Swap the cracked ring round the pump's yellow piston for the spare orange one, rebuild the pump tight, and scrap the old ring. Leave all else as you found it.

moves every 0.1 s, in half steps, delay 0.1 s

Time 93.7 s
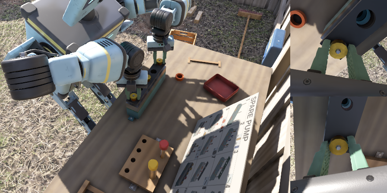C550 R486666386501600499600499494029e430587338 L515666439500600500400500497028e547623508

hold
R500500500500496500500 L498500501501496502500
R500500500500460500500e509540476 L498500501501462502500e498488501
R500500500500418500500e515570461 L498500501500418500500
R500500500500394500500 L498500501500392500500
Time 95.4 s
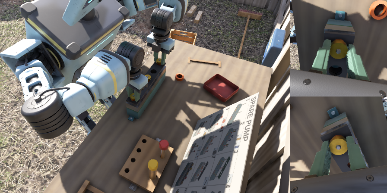C550 R486666386501600499418501557027e435610328 L515666440500600500587500450027e544612511

R500498500500390500500e502508499 L499498498502390499500
R500498500500390500500e500500500 L499498498500390500500
R500496500500388500500 L499498498500388500500
R500496500500386500500e503514498 L499498498500386500500e490478497
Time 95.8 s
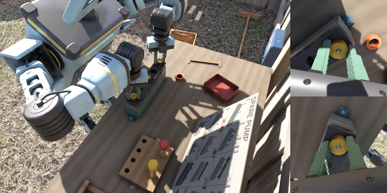C550 R486666386501600499402501479027e436613328 L515666440500600500596500529027e543607511

R500496500500386500500 L499498498502386499500
R500496500500386500500 L499498498502386499500
R500496500500386500500e504514499 L500498500502386499500e489472499
R500496500500386500500 L500498500502386499500
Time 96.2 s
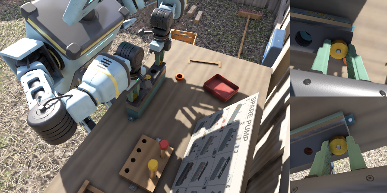C550 R485666386501600499450500414027e437617327 L515666439499600500542500591027e541604511

R500496500500386500500 L500498500502386499500
R500496500500386500500e506514501 L500498500502386499500e488474497
R501496502500388500500 L500498500502388499500
R501496502500420500500 L500498500502420499500
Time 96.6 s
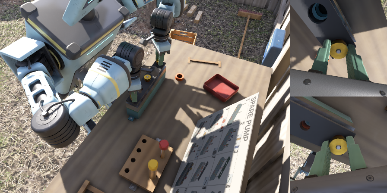C550 R485666386501600499531499405027e438621327 L515666439500600499461500592027e539598512

R501496502500464500500 L500498500502464499500
hold
hold
R501496502500500500511 L500498500500500500511
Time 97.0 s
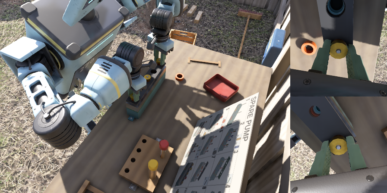C550 R485666386501600499563499422027e438623327 L515666439500600500431500572027e538596511

hold
hold
hold
R499502498500502500500 L500500500500502500500
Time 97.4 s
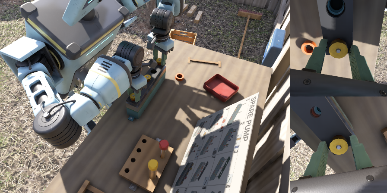C550 R486665387501600499563499422038e438622327 L515666439500600500431500572038e538596511

R499500498500534500500 L500500500500534500500
R500500500500578500500e496484501 L500500500500578500500e516534498
R500500500500606500500 L500500500500606500500
R500500500500614500500 L501502502500612500500
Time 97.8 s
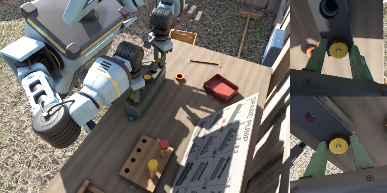C550 R486665386501600499540499408038e438621327 L515665439500600500453500588038e539599511

R500502500501614502500e497482502 L500500500500614500500
R500500500500614500500 L500500500501614502500
R500500500500614500500 L500500500500614500500
R498502501500614500500e494480502 L500502500500614500500e507520500
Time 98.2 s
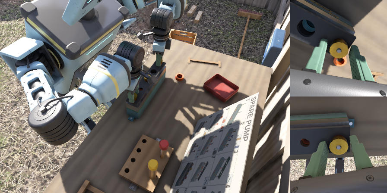C550 R486665386501600499458499409038e437617327 L515665439500600500533500594038e542605511

R500500500500614500500 L500500500500614500500
R500498500500612500500 L500500500500614500500
R500500500500612500500e494478502 L500500500500612500500e504516499
R500500500500614500500 L500502500500612500500
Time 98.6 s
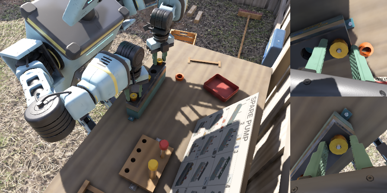C550 R486665386501600499405500470038e436613328 L515666439500600500592500538038e543610510

R500500500500614500500 L500500500500614500500
R500500500500614500500e494478505 L500500500501614502500e506514498
R500500500500612500500 L500500500501612502500
R500500500500610500500 L500500500498610501500e500504500
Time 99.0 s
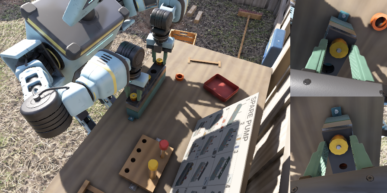C550 R486665386500600499414501551038e435609329 L515666439500600500590500457038e544613510

R500502500500610500500 L500500500498610501500
R501500502499612498500e493472508 L500500500500612500500
R500500500500612500500 L500502500500614500500e503514498
R500498500500612500500 L500500500500614500500
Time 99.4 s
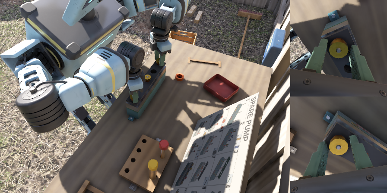C550 R486666386501600499478501598038e434604330 L515666439500600500531500405038e545616510

R500500500500614500500 L500500500500612500500
R500500500500614500500e494470512 L499500498500612500500e504516495
R500500500500614500500 L500502500500614500500
R500500500500614500500 L500500500500614500500e502512496
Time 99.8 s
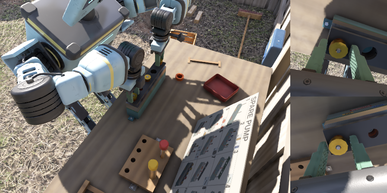C550 R486666386501600499558500582038e433599332 L515666439500600500450500413038e546619509

R500502500500614500500 L500502500500614500500
R500500500500612500500e496470518 L500500500500614500500
R500498500500584500500 L500500500500584500500
R502498499500540500500 L500500500500540500500
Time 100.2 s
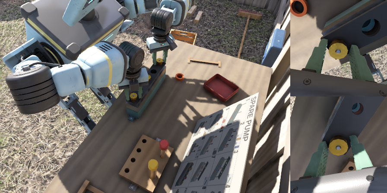C550 R486666387501600499599499512038e431592335 L515666439500600500402500479038e547623508

hold
hold
R498500501500500500462 L500498500500498500462
R498500501
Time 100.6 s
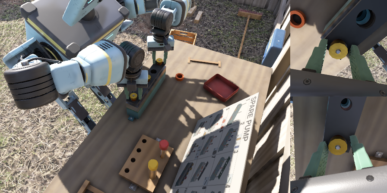C550 R486665386501600499600499494038e431591336 L515666439500600500400500497038e547624508

L500500500
hold
R502500499500498500500
R500500500500470500500e505526486 L500500500500472500500
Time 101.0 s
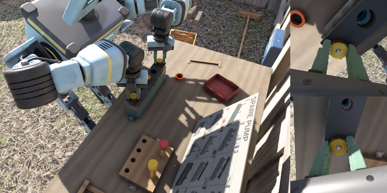C550 R486665387501600499600499494027e431591336 L515666439500600500400500496027e547624508

R502500499500426500500 L500500500500426500500e497486502
R502500499500396500500 L500500500500396500500
R502500499500386500500 L500500500500388500500
R502500499500386500500 L498500501500386500500e495478504
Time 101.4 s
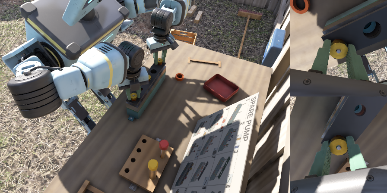C550 R486665386501600499592500538027e432597333 L515666439500600500412500453027e546622509

R502500499500386500500 L497500500500386500500
R502500499500384500500 L497500500500386500500
R503500500500384500500 L497500500500386500500e496482501
R503498500500386500500 L497500500500386500500
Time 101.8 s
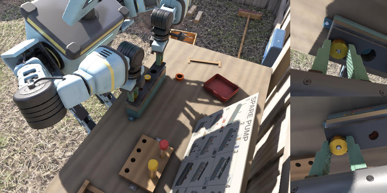C550 R485665386501600499533501594027e433603330 L515666439500600500476500403027e546618510

R503498500500386500500e506520495 L497500500500388500500
R503498500500384500500 L499500498500388500500
R501498502500384500500 L499500498500386500500e494480499
R501498502502386499500e505520496 L499500498500386500500
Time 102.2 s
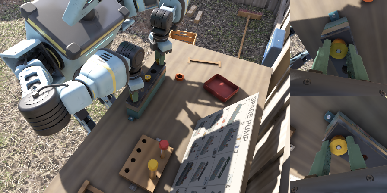C550 R485665386500600499452501588027e435608329 L515666439500600500555500417027e545615510

R501498502502386499500 L499498498500386500500
R501498502500386500500 L499498498500388500500
R501498502500388500500e502506499 L499498498500390500500e494478502
R501498502502390499500 L499498498500390500500
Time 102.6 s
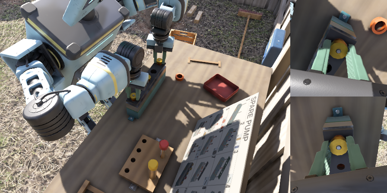C550 R486665386501600499403501524027e436613328 L515666439500600500599500485027e544611511

R501498502500388500500e500506497 L499498498500388500500
R501498502500386500500 L499498498500386500500
R501498502501386502500 L500498500500386500500e490476500
R501496502501386502500 L500498500500386500500
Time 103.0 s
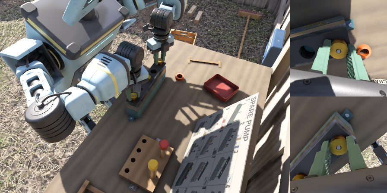C550 R486665386501600499417500445027e436615327 L515666439500600500578500562027e542607511

R501496502500386500500e503514498 L500498500500386500500
R500496500500386500500 L500498500500386500500
R500496500500386500500 L500498500500386500500e488474497
R500496500500386500500 L500498500502386499500
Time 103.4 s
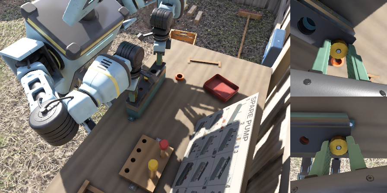C550 R486665386501600499485499401027e437619327 L515666439500600500506500600027e541602511

R500496500500386500500e504514499 L500498500502386499500
R500496500500412500500 L500498500500412500500
R500496500500456500500 L500498500500456500500
hold
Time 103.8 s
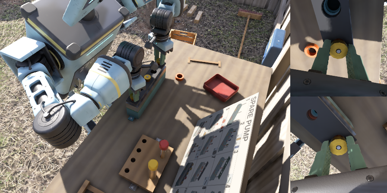C550 R486665386501600499558499419027e438623327 L515666439500600500435500576027e538597511

hold
R500496500500500500511 L500498500500500500511
hold
hold
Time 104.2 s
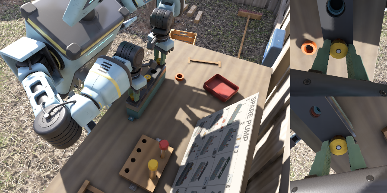C550 R486665386501600499563499422027e438623327 L515666439500600500431500572028e538597511

hold
R500502500500508500500 L501500502500508500500
R500502500500546500500 L500500500500548500500e502504499
R500500500500588500500 L500500500500590500500
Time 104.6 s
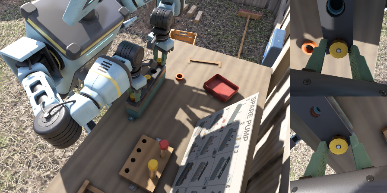C550 R486665386501600499561499421037e438623327 L515665439500600500432500573038e538597512

R500500500500610500500e497482502 L500500500500608500500
R500500500500614500500 L500500500500612500500
R500500500500614500500e493480500 L500500500500614500500e509518498
R500500500500614500500 L500502500500614500500
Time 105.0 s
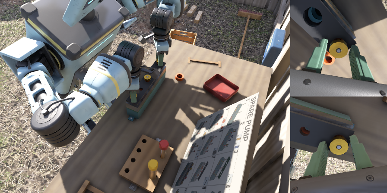C550 R486665386501600499493499400038e438619327 L515665439500600500498500600038e540601511

R500500500500614500500e493478500 L500500500500614500500
R500502500500614500500 L500500500500614500500
R500500500500614500500 L500500500500614500500e507518500
R500500500502612499500 L500500500500614500500
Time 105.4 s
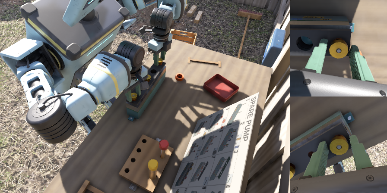C550 R486665386501600499421500439038e437615328 L515665439500600500573500568038e542606511

R498500501500612500500e494480502 L500500500501612502500
R498500501500614500500 L500502500501612502500
R500500500500614500500e494476505 L500500500498614501500e505518496
R500502500500614500500 L500500500498614501500
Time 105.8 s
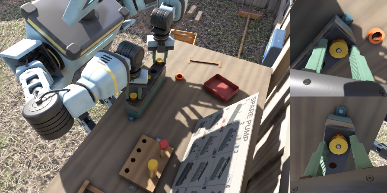C550 R486665387501600499402501518038e436611328 L515665439500600501600500492038e544611510

R500500500500614500500 L500500500500614500500e504514495
R500500500500614500500 L500500500500614500500
R500500500500614500500e491474504 L500500500500614500500
R500500500500612500500 L500502500500614500500e504516499
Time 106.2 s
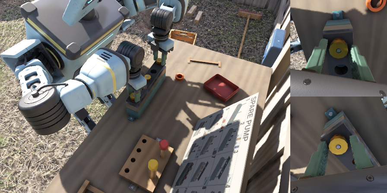C550 R486665386500600499447501585038e435607329 L515665439500600500560500420038e545614510

R500500500500612500500 L500500500500614500500
R500500500500614500500 L499500498500614500500
R500500500500614500500 L500500497500612500500e504516495
R500500500500614500500e494470512 L500500500501612502500
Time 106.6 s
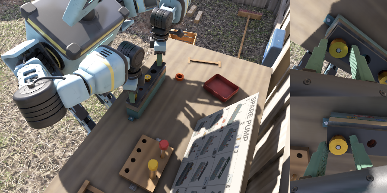C550 R486665387501600500528500596038e433602331 L515666439500600500481500402038e546618509

R500500500500614500500 L500500500500614500500
R500500500500614500500 L500500500500614500500e503514498
R500502500500614500500 L500502500500614500500
R500500500500606500500e495470516 L500500500500606500500
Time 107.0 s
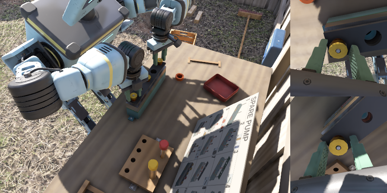C550 R486665387501600500590499543038e432596333 L515666439500600500414500448038e546621509

R500500500500566500500 L500500500500568500500
R500498500500524500500
hold
hold
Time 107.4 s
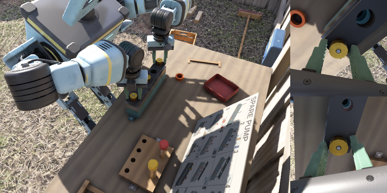C550 R486665387501600499600499494037e431592335 L515666439500600500400500497038e547624508

R502500499500500500462 L500500500500500500462
hold
hold
hold
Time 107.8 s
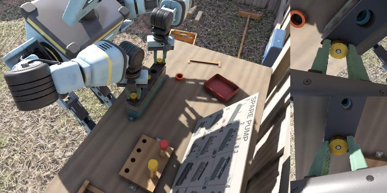C550 R486665386501600499600499494027e431592335 L515666439500600500400500497027e547624508

R500500500500492500500 L500500500500492500500
R500500500500452500500e508534484 L500500500500454500500
R500500500500412500500 L500500500500412500500e497484502
R500500500500392500500 L500500500500390500500
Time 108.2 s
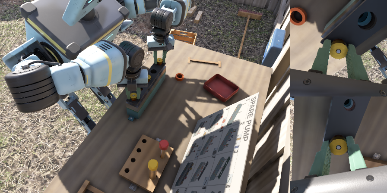C550 R486665386501600499600499508027e432594334 L515666439500600500401500483027e547623508

R500500500500386500500 L498500501500386500500e495478504
R500500500500386500500 L498500501500386500500
R500500500500386500500 L498500501500386500500
R500500500500386500500 L497500500500386500500e497484502
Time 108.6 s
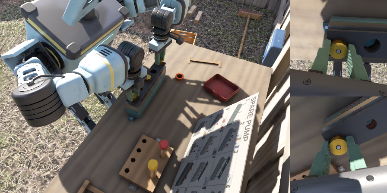C550 R486665386501600499562500578027e433602331 L515666439500600500445500416027e546619509

R500500500500386500500e504522492 L497500500500386500500
R500500500500386500500 L497500500500388500500
R500498500500386500500 L497500500500388500500
R500498500500386500500e505518496 L499498498500386500500e496480501
